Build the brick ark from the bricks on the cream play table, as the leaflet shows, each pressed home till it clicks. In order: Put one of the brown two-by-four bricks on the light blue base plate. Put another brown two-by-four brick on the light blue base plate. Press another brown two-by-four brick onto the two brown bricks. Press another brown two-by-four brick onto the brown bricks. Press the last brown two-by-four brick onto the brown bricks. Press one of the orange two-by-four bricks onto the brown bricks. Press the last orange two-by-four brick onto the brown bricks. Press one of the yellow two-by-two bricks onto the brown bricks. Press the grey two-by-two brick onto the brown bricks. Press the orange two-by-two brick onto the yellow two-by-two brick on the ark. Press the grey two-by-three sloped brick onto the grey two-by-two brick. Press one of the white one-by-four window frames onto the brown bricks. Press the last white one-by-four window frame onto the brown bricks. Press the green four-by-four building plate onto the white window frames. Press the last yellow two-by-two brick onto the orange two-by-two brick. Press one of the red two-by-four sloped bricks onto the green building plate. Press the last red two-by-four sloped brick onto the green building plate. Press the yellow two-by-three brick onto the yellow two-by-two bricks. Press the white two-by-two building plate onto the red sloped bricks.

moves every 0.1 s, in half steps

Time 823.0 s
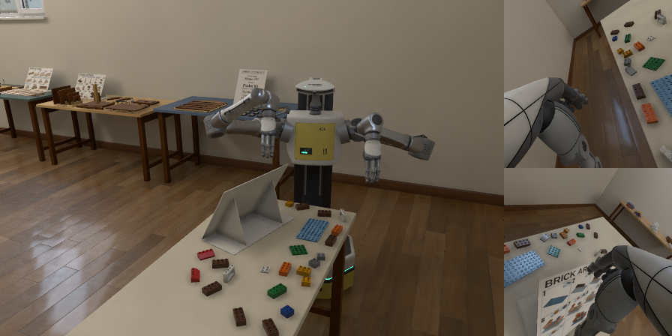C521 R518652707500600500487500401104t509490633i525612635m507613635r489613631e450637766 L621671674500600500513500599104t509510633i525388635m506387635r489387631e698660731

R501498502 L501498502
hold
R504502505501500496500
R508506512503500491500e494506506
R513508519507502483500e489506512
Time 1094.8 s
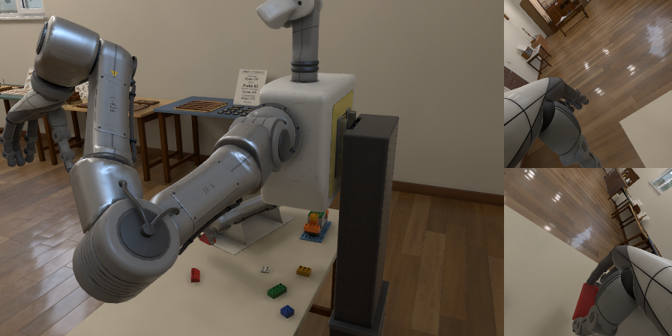C521 R450710610516597520429498570039t512511634i516585635m507548568r489546560e543648603 L404566431500600500592500460104t509510633i525388635m506387635r489387631e460571359

R562482484497464499500t502531495
R564482489498464501500t502531495
R566484495498464501500t502531495e575460549
R565486499498464501500t502531494i503469492e572450552
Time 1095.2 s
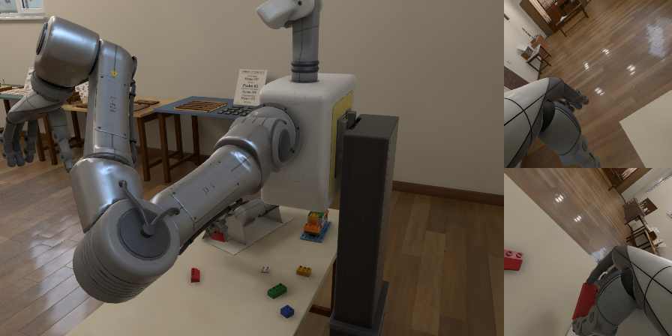C521 R463706608511597523413498549039t512511634i517585635m507548568r489546560e560642612 L404566431500600500592500460104t509510633i525388635m506387635r489387631e460571359

R566486508500464500500t502532494
R568488513500464500500t502531494
R570488519497464499500t502531495
R571488525497464499500t502531495
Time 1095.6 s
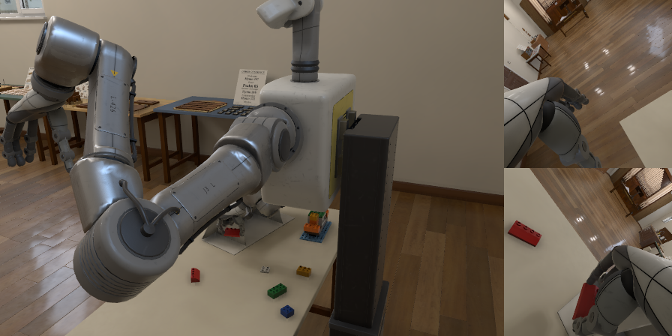C521 R477703611505597525403499524039t512511634i516584635m507548568r489546560e575629622 L404566431500600500592500460104t509510633i525388635m506387635r489387631e460571359

R572490533498464501500t502531495i504470493
R572490539498464501500t502531495
R574490545498464501500t502531495i503470493e552408537
R577492546500464500500t502531494i502469492e550410530
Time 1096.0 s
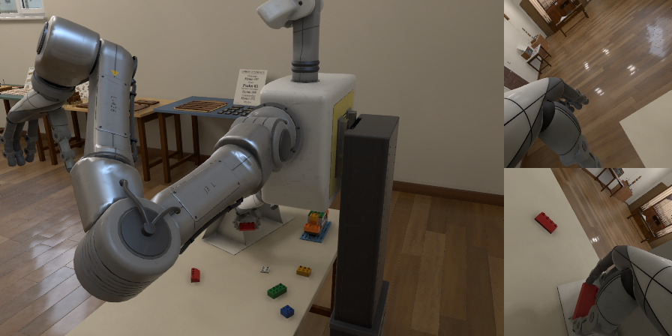C521 R492701619498597525400499498039t512511634i517585635m507548568r489546560e588611630 L404566431500600500592500460104t509510633i525388635m506387635r489387631e460571359

R578492550500464500500t502532494
R578492552498464501500t502532494
R582494555498464501500t502532494
R585494558500464500500t502531495
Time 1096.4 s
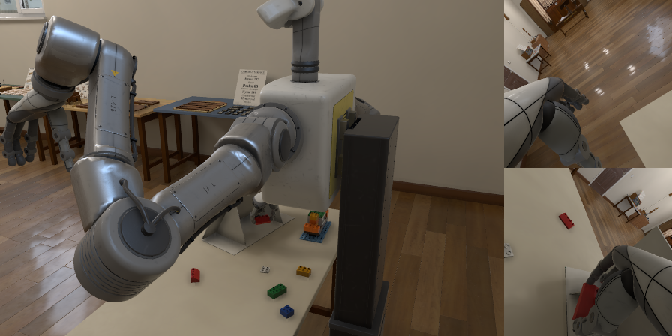C521 R508700630491597523404498471039t512511634i517585635m507548568r489546560e599596631 L404566431500600500592500460104t509510633i525388635m506387635r489387631e460571359

R587492559500464500500t502531495
R587492559500464500500t502531495i503470493
R589494559500464500500t502531495
R593494558499464498500t502531495
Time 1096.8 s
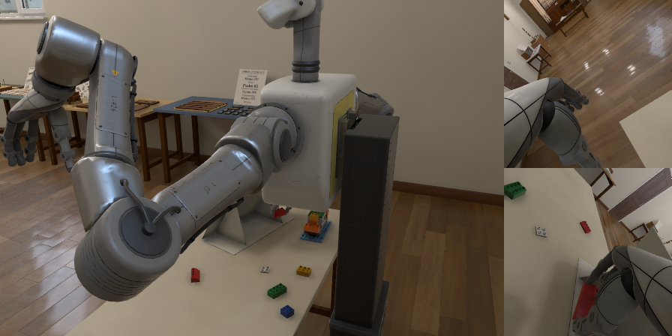C521 R526698642485597520416498446039t512511634i516585635m507548568r489546560e609590626 L404566431500600500592500460104t509510633i525388635m506387635r489387631e460571359

R596492554499464498500t502531495
R595492553500466500500t502531495
R596494548500466500500t502531495
R599494545500466500500t502531495
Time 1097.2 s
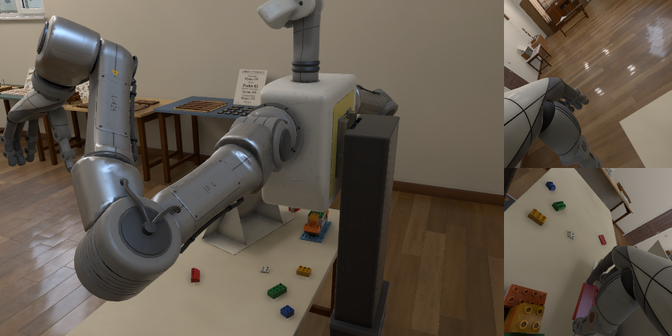C521 R546696652480597515433498426039t512511634i516585635m507548568r489546560e612586625 L404566431500600500592500460104t509510633i525388635m506387635r489387631e460571359

R602496542499468498500t502531495
R601498538501468497500t502531495
R593504532501470497500t502531495
R578510525499476498500t502531495
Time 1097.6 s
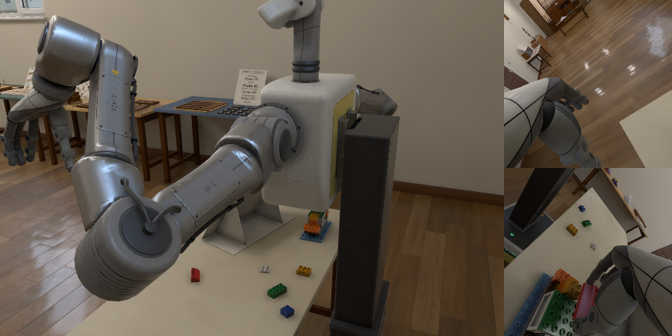C521 R566697659477597511451498413039t512511634i516585635m507548568r489546560e612586626 L404566431500600500592500460104t509510633i525388635m506387635r489387631e460571359

R554516516499484498500t502531495
R532522508501490497500t502531495
R516516503t502531495
Rt502531495
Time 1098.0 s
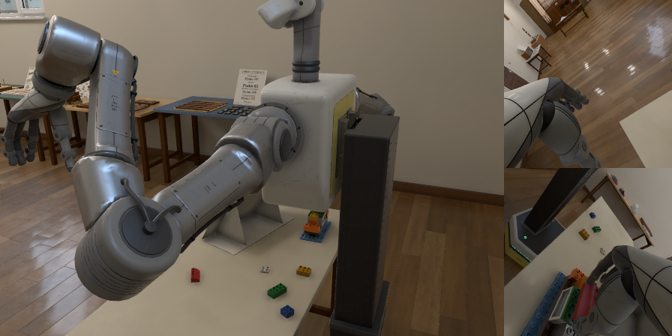C521 R572700661477597509456498410039t512511634i516585635m507548568r489546560e610591626 L404566431500600500592500460104t509510633i525388635m506387635r489387631e460571359

Rt502531495
Rt502531495
Rt502531495
Rt502531495
Rt502531495
R499498498t502531495
Rt502531495
Rt502531495
Rt502531495
Rt502531495
R502500499499500504500t502531495
